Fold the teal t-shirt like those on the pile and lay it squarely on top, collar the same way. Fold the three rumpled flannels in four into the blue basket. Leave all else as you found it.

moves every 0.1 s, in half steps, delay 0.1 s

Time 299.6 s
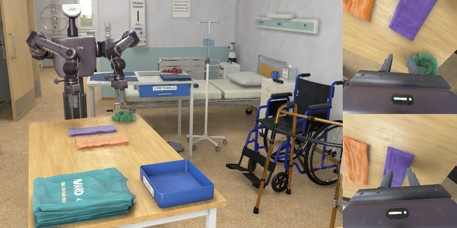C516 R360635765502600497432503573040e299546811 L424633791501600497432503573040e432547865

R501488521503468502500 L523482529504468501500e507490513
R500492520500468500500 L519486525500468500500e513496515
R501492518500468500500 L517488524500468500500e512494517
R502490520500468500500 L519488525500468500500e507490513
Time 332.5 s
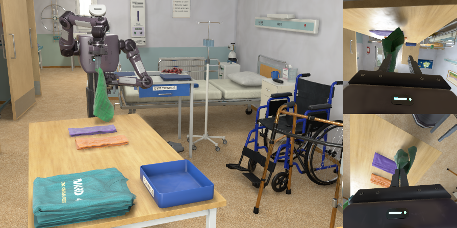C516 R386589821496599489564511576003e330518878 L396637863513531406599500514046e449636959

hold
hold
hold
hold
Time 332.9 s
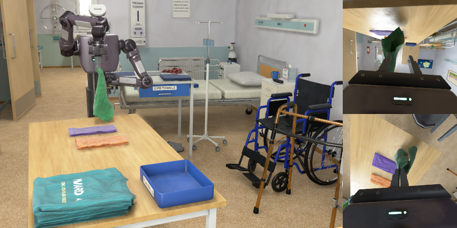C516 R386589821496599489564511576003e330518878 L396637863513531406599500514046e449636959

hold
hold
hold
hold
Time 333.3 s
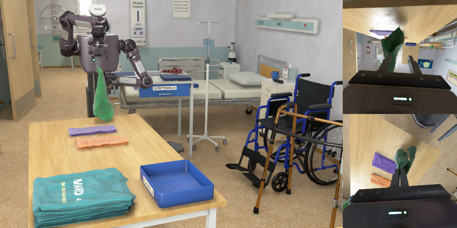C516 R386589821496599489564511576003e330518878 L396637863513531406599500514046e449636959

hold
hold
hold
hold
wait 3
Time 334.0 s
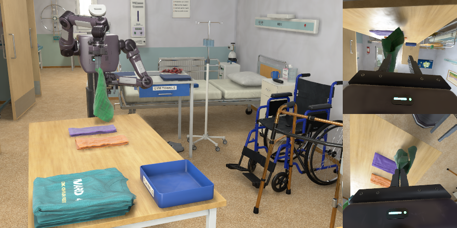C516 R386589821496599489564511576003e330518878 L396637863513531406599500514046e449636959

hold
hold
R498500503500506497500 L497496498500498500500
R498500503501512496500 L496494492
R496500502502516497500e507502501 L497494485500496500500
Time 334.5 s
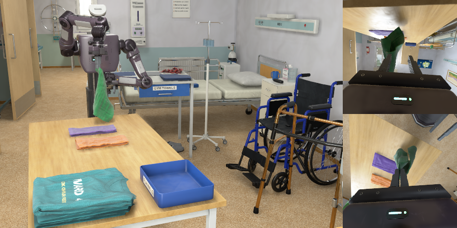C516 R386589821497599489566510574003e329518878 L396636862514531406599500515046e448637959

R498498503502520497500 L498492480e478508493
R500498503502522497500e509498505 L498490480500496500500e472510496
R500498503502522497500 L496492482500496500500e471510495
R498498503502522497500 L496492479498496499500e471508495
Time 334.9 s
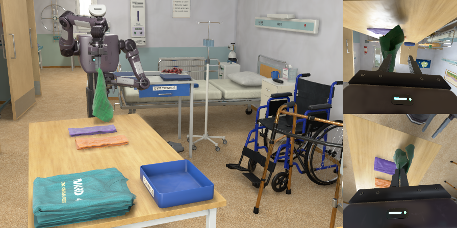C516 R386589821497600492577507564003e330517879 L395635857517531407598500518046e444638957

R498498503504522495500 L496492479500496500500e469508494
R497498500502522497500 L496490479500496500500e471508492
R498500503502522497500e504504498 L498490480500496500500e471506492
R499500504502522497500 L498492480500494500500e471506492
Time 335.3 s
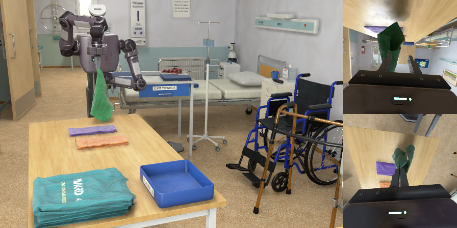C516 R386589821499600495586504550003e330518878 L395633852520531407598500521046e437641956

R499498504501522496500 L496492482e469506491
R499498504501522496500 L496492482500496500500e471506492
R499498502502522497500 L498492480500496500500e471504492
R499498502502518497500 L498492483498496499500e472502496
